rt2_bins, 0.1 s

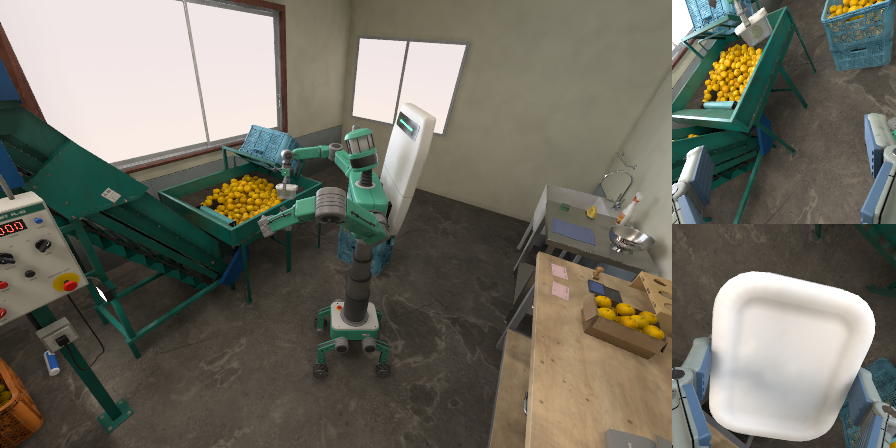R 501 -491 207, 3 21 -98, -13 -97 -21, 106. L 481 130 308, -1 -87 -48, -94 17 -29, 116. Base. Camera 299 1288 1045, -8 -84 -53, -100 5 7

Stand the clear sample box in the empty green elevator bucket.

0 127 128 128 128 128 128 43 127 129 128 128 128 128 0 130 128 128
